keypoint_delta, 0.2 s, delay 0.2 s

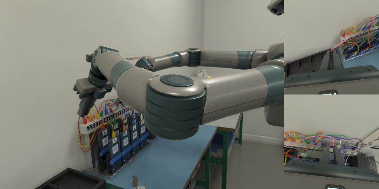R -144 276 1123, -58 75 32, 49 0 87, 16. L -236 221 762, -48 76 43, 66 0 75, 12. Base. Camera 566, -1 21 98, 100 5 0

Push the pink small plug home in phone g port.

R499506500508499514492499487 L500502500493499491509499509 B500500500
